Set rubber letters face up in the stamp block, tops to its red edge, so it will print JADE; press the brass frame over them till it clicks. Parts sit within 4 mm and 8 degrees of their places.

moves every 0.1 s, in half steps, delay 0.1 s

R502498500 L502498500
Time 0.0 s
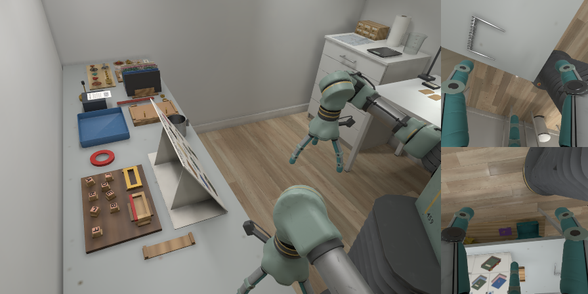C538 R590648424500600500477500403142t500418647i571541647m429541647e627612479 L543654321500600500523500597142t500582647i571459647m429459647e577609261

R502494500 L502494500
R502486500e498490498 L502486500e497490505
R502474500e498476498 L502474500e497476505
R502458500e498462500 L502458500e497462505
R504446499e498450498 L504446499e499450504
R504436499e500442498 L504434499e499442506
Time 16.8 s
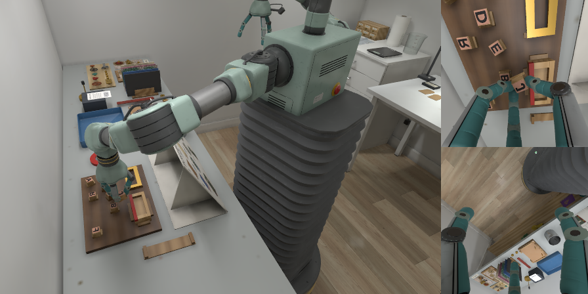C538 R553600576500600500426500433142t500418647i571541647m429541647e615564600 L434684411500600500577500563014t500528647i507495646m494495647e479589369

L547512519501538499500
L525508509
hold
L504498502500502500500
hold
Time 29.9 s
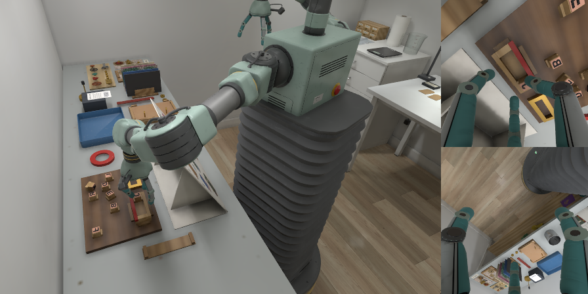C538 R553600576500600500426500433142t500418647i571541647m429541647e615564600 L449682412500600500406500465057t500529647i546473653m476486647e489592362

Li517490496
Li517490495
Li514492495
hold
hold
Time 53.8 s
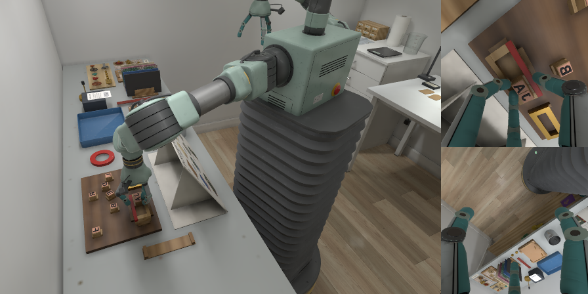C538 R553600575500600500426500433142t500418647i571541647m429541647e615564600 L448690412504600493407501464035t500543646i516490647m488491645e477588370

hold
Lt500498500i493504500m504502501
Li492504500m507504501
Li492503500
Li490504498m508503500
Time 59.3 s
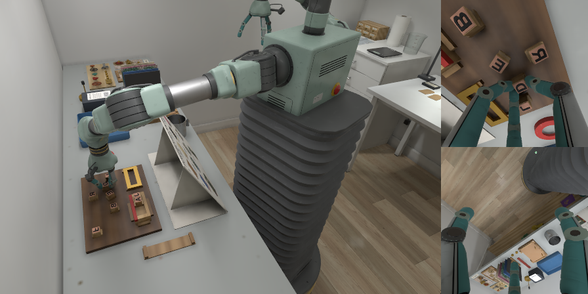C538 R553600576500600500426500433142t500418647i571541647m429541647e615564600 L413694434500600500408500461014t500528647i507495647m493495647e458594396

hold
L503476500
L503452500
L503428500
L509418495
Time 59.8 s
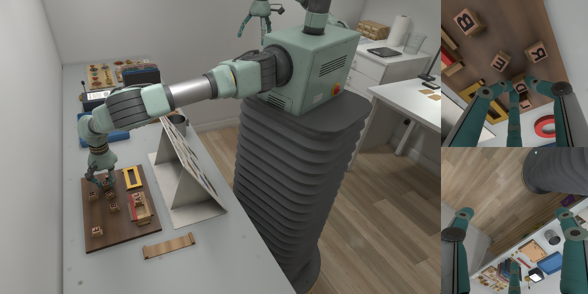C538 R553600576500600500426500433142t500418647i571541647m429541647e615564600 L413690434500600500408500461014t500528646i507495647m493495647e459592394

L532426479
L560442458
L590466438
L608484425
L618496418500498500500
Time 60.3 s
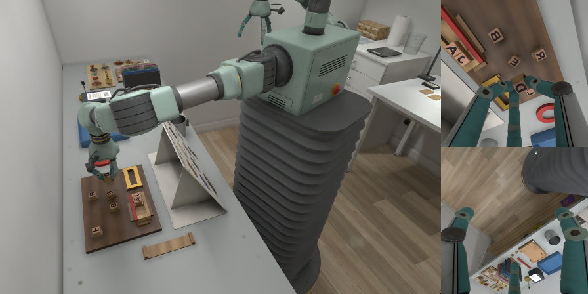C538 R553600576500600500426500433142t500418647i571541647m429541647e615564600 L423679427500600500408500461014t500528646i507495647m493495647e469588379

Re497500500 L621500418e591490413
L612504424e588492424
L599508433e579494438
L576514449
L554514464
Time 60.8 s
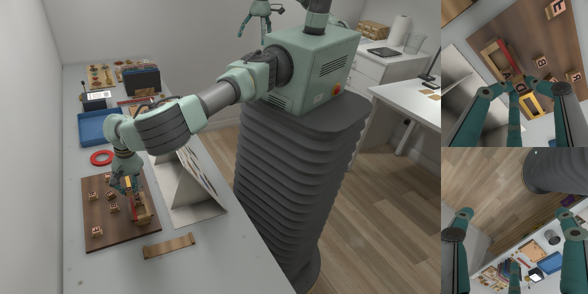C538 R553600575500600500426500433142t500418647i571541647m429541647e615564600 L445680411499600500408499460014t500528646i507495647m493495647e487586363

L532510481
L516504491
hold
hold
hold
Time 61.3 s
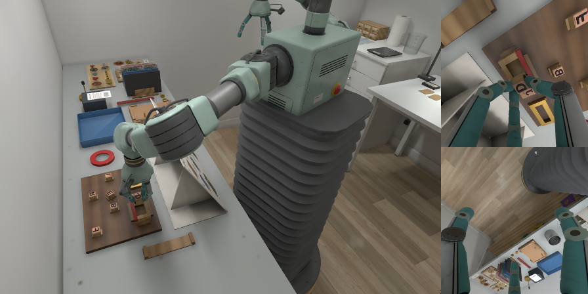C538 R553600576500600500426500433142t500418647i571541647m429541647e615564600 L451682407500600500408500460014t500528646i507495647m493495647e489586361

L500500500499500496500
L500504500497502491500
L499512501497502491500
L500516500
L501520499
L503520500
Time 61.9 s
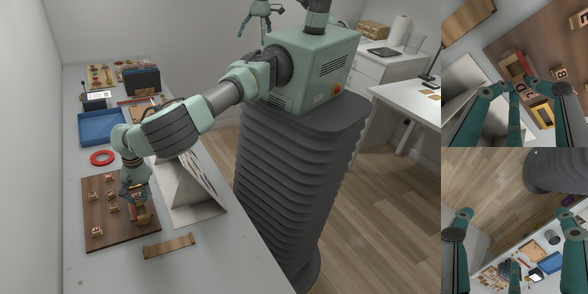C538 R553600576500600500426500433142t500418647i571541647m429541647e615564600 L450684407504600499408503461014t500528646i507495647m493495647e486586363

L504520499
L503518500
L501516501
L500512503
L500508503
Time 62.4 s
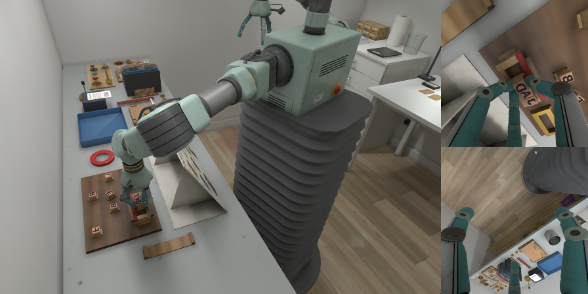C538 R553600575500600500426500433142t500418647i571541647m429541647e615564600 L450689407504600499408503461014t500528646i507495647m493495647e484587365

L501504501
L503502500
hold
L503498500
hold
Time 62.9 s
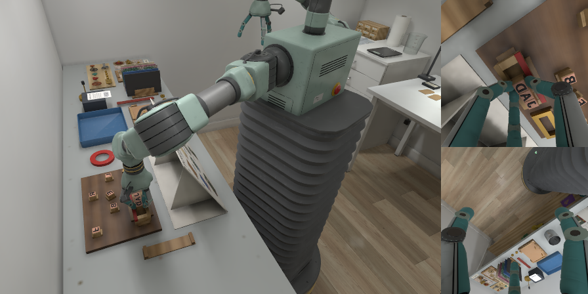C538 R553600576500600500426500433142t500418647i571541647m429541647e615564600 L450690407504600499408503461014t500528646i507495647m493495647e483587366

hold
Lt500515500i507496500m493496500
Lt500515499
Lt500515499i507496500m493496500
Lt500510499i506496500m493496500
Lt500499500i503499500m497498500
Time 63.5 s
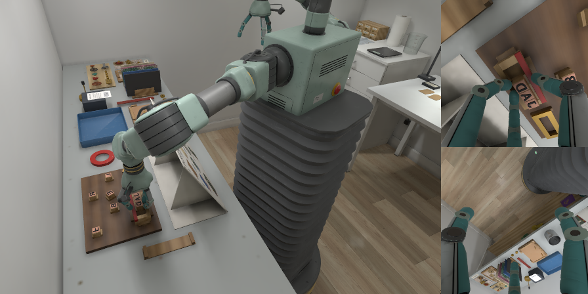C538 R553600575500600500426500433142t500418647i571541647m429541647e615564600 L450690408504600499408503461033t500543645i513492646m487492646e483587366

Lt500494501m499500500
Lt500493501
Lt500496501
hold
hold
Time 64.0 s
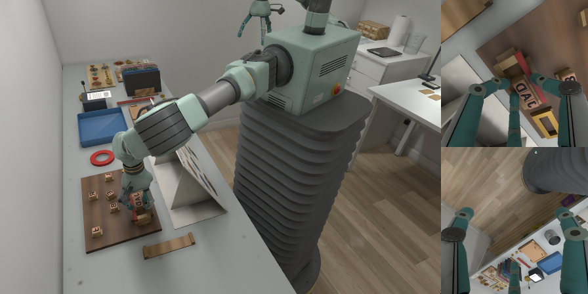C538 R553600576500600500426500433142t500418647i571541647m429541647e615564600 L450690408504600499408503461033t500538647i515491646m485491646e483587366

hold
L503474500
L498452504500498500500
L468444521500486503500e496500504
L433454540500472503500e464508528
L394474560501458504500e430518560
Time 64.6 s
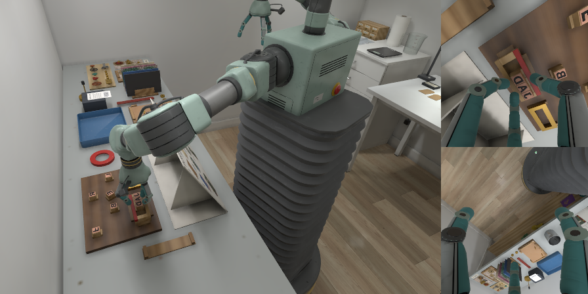C538 R553600575500600500426500433142t500418647i571541647m429541647e615564600 L444682411503600499412502453033t500538647i515491646m485491646e483587366

L376490569501450504500e411516580
L380510568501452504500e410514589
L399524558500460506500
L431532540500472506500
L459532524498482504500
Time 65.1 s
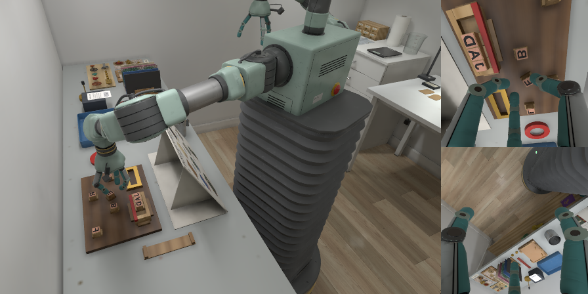C538 R553600576500600500426500433142t500418647i571541647m429541647e615564600 L422686423501600500429500429033t500538647i515491646m485491646e467590382

L483520511500490503500
L496510504
hold
hold
hold
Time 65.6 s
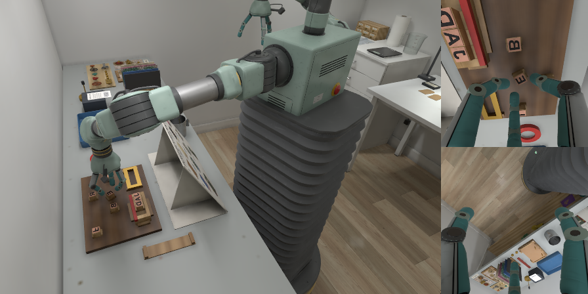C538 R553600575500600500426500433142t500418647i571541647m429541647e615564600 L420689424500600500432500427033t500538647i515491646m485491646e464590385

L503508500
L503520500
L504530499
L503528497
L501518499
hold
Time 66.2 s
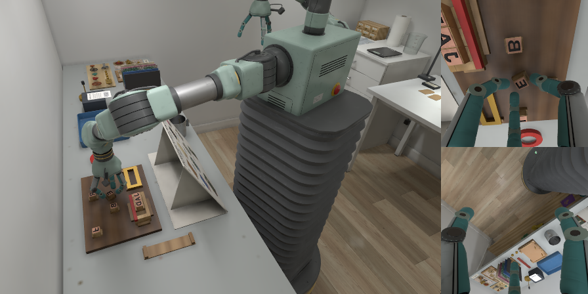C538 R553600576500600500426500433142t500418647i571541647m429541647e615564600 L420694424500600500431500427033t500538647i515491646m485491646e463592387

hold
hold
Lt500489500i493504500m507504500
Lt500488500
Lt500491500i493504500m507504500
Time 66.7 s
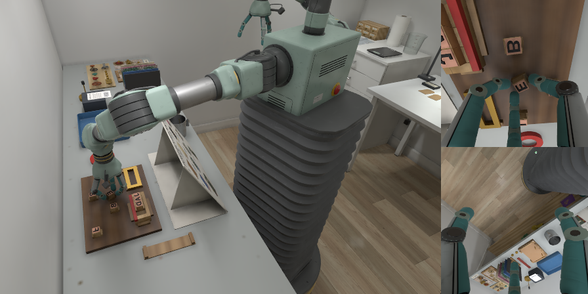C538 R553600575500600500426500433142t500418647i571541647m429541647e615564600 L420694424500600500431500427021t500530647i511493647m489494647e462592388

Lt500496500i495503500m505503500
Lt500494499i494505499m506505499
Lt500492498i493506498m507506498
Lt500490497i492508496m508508497
Lt500488496i492508495m507508495
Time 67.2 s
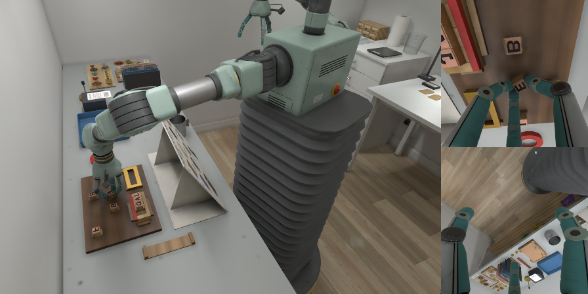C538 R553600576500600500426500433142t500418647i571541647m429541647e615564600 L420694424500600500431500427014t500529648i507495648m494495648e462592388

L503498500t500486495i494509494m506509494
Lt500485494i496508495m502507496
hold
hold
hold
L503476500
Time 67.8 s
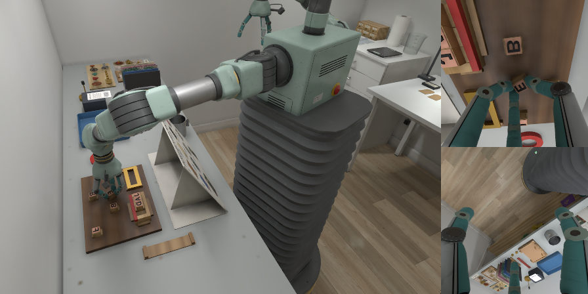C538 R553600575500600500426500433142t500418647i571541647m429541647e615564600 L420694424500600500431500427014t500528647i507495647m493495647e462592388

L503456500
L503434500
L507426499500502500500
L525428485500508500500
L548438469500518500500
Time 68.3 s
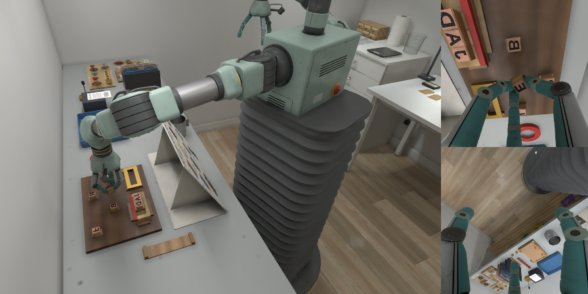C538 R553600575500600500426500433142t500418647i571541647m429541647e615564600 L420685424500600500431500428014t500528647i507495647m493495647e466589382

L576458449500526500500
L596480436500534500500e578496422
L607494428500538500500e586496423
L609502426500540500500e593498424
L602504433500536500500
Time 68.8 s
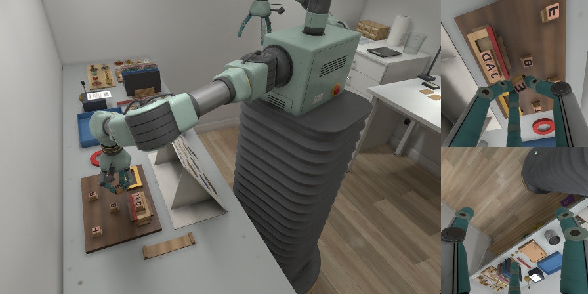C538 R553600575500600500426500433142t500418647i571541647m429541647e615564600 L437679413500600500418500443014t500528647i507495647m493495647e483588366

L589508443500532500500
L567512457500524500500
L546514471500516497500
L526510484
L512504492500504500500
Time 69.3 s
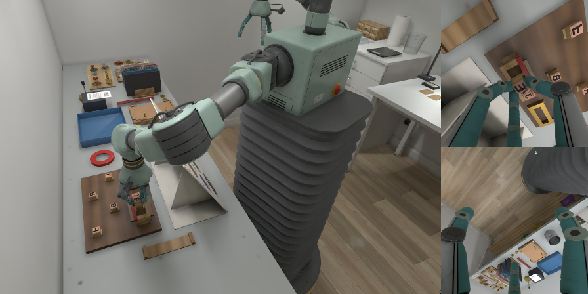C538 R553600576500600500426500433142t500418647i571541647m429541647e615564600 L452681403500600500408500460014t500528647i507495647m493495647e494586359

hold
hold
L503496500500500500500
hold
L503498500497500497500
L501502501493502493500
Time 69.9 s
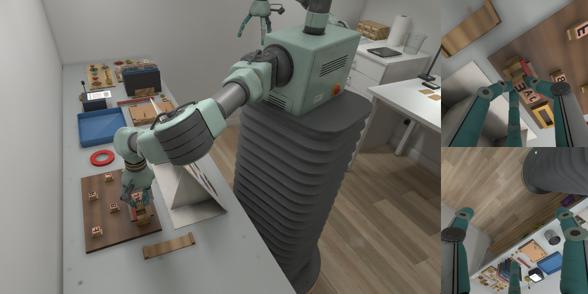C538 R553600575500600500426500433142t500418647i571541647m429541647e615564600 L452682402500600500408500461014t500528647i507495647m493495647e494586358

L501508501492502491500
L501514501
L503520500
L503522500
L503520500
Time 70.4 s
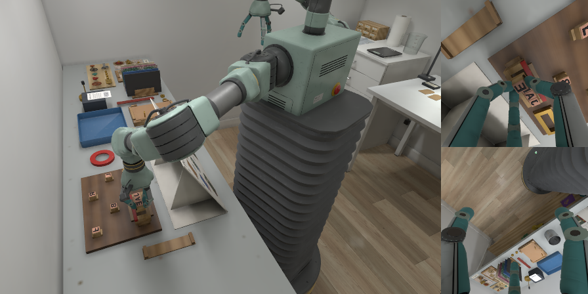C538 R553600576500600500426500433142t500418647i571541647m429541647e615564600 L452685402504600496407502462014t500528647i507495647m493495647e489586361

L503518500
L503516500
L503514500
L503512500
hold
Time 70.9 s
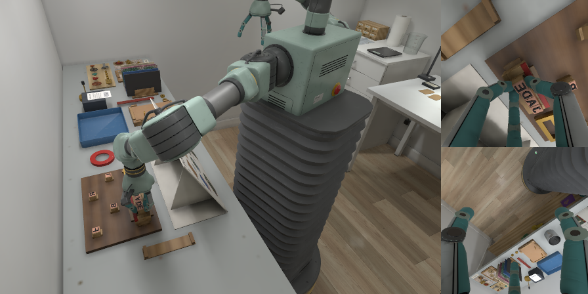C538 R553600575500600500426500433142t500418647i571541647m429541647e615564600 L452689402504600496407502462014t500528647i507495647m493495647e487587363

L503504500
hold
hold
Lt500499500i500502499m500502499
Lt500498500i500503499m500503499
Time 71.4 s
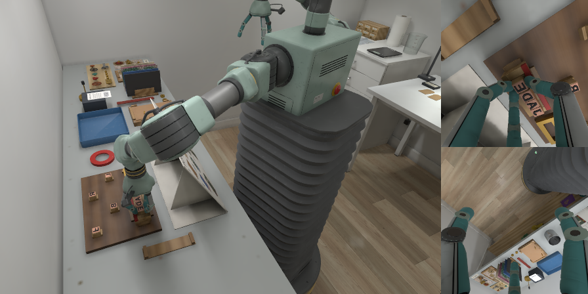C538 R553600576500600500426500433142t500418647i571541647m429541647e615564600 L452690402504600496407502462015t500528647i507494647m493494647e487587363

Lt500497499i500505498m500504498
Lt500511500i508498500m492497500
Lt500520501i508497500
Lt500524501i507496499m493496499
Lt500528501i506495499m494495499
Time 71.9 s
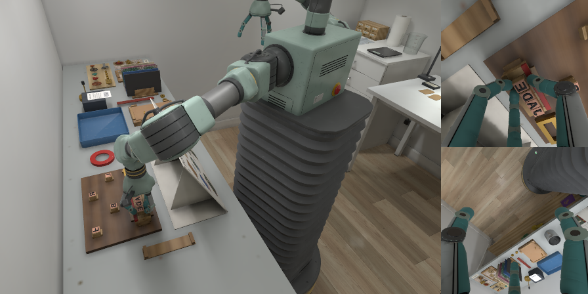C538 R553600576500600500426500433142t500418647i571541647m429541647e615564600 L452690402504600496407502462032t500541648i513493647m487492647e487587363

Lt500520498i507494500m494495499
Lt500506498i510493501m491494500
Lt500497499i511493502m489493502
Li510494501m489493502
Lt500497500m486492502
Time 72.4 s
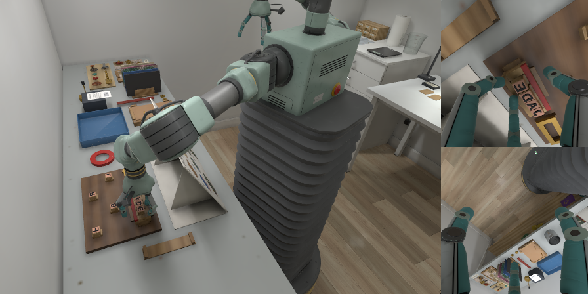C538 R553600575500600500426500433142t500418647i571541647m429541647e615564600 L452690402504600496407502462062t500560646i525484647m477485646e487587363

Lm485492502
Lm483491502
Lt500499500i501500500m497499500
Lt500499500m505504499
Li501501499m508506498
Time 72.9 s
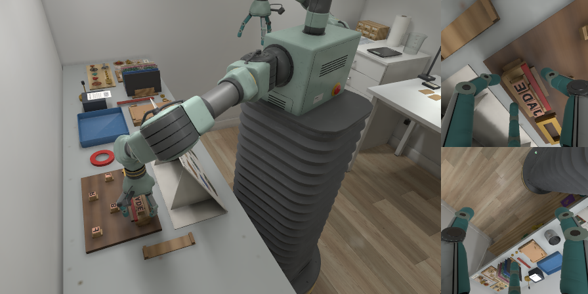C538 R553600576500600500426500433142t500418647i571541647m429541647e615564600 L452690402504600496407502462076t500557646i530481647m461477648e487587363

Lt500499500m506504499
L503484500
L503462500e519500488
L495448521e506496495
L484448559501500501500e480502513
